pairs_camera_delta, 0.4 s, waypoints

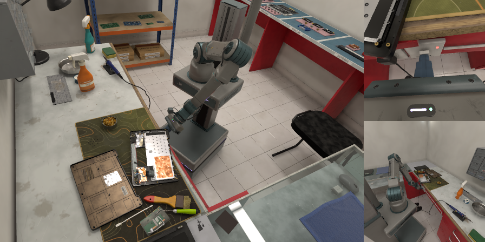R -108 78 1219, -71 67 22, -45 -66 60, 0. Base. Camera 1615, 12 -70 -71

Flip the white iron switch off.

position x=-8 y=+2 z=-4 rotation rx=-0.2 ry=-0.1 rz=+0.1 | base forward=+0 left=+0 turn_left=+0.0
